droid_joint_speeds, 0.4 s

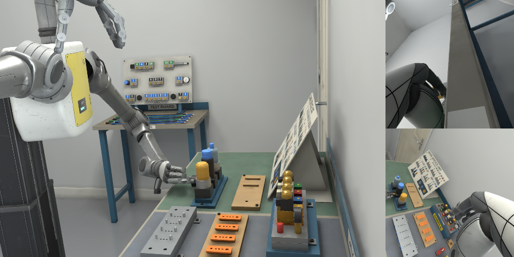R joints 156 134 -97 120 -65 106 -173, 262 -420 523, 0 0 -100, 94 34 0, 104, tips 9 -10 133, 25 112 135, 7 113 135, -11 113 131. L joints 20 42 -72 102 -118 -30 84, 453 0 40, 94 -31 -13, 26 91 -34, 18, tips 15 -28 133, 16 -77 134, 7 -48 68, -12 -47 60. Torso joints 810. Base. Camera 464 -1283 535, 0 97 -24, 100 -2 -8

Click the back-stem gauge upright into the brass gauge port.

[0.00, 0.00, -0.01, -0.01, -0.01, -0.01, -0.01, 0.00, 0.000, 0.000, 0.000, 0.000, 0.000, 0.000, 0.000, 0.000, 0.000, 0.000, 0.000, 0.000, 0.05, -0.03, 0.00, -0.06, 0.01, 0.00, 0.05, 0.97, 0.005, -0.002, -0.005, -0.001, -0.001, 0.003, 0.000, 0.000, 0.000, 0.000, 0.000, 0.000, 0.000, -0.001, 0.000, 0.001]
